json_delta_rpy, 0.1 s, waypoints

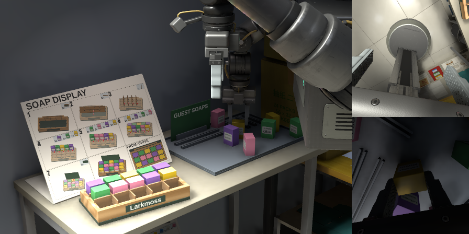R 271 -640 68, 0 0 -100, -100 1 0, 43. L 313 51 428, 0 0 -100, 0 -100 0, 110. Base. Camera 259 1253 821, 11 -92 -36, -99 -11 -2

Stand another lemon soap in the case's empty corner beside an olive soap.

{"right": {"position": {"x": 1.3, "y": 1.2, "z": 33.1}, "rotation": {"roll": -0.1, "pitch": -0.1, "yaw": -0.5}, "grip": 0.35}, "left": {"position": {"x": 0.0, "y": -0.3, "z": 0.0}}}
